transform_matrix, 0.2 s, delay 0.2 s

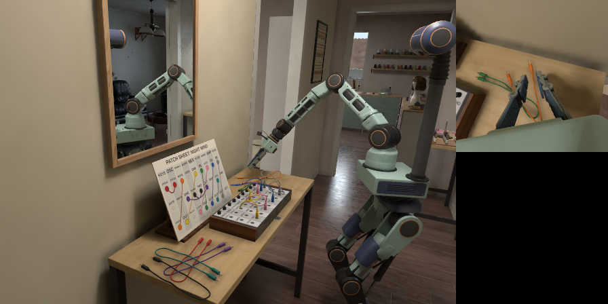R 633 -233 883, 59 10 -80, 17 -99 1, 24. Base. Camera 622 1502 1450, 8 -96 -28, -99 -9 3
matrix: 0.789 0.169 0.590 0.633 0.139 -0.986 0.097 -0.233 0.598 0.005 -0.801 0.883; gripper: 0.024
base: 0.000 0.000 0.000

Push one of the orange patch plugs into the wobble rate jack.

matrix: 0.747 0.169 0.643 0.643 0.131 -0.986 0.108 -0.229 0.652 0.003 -0.759 0.872
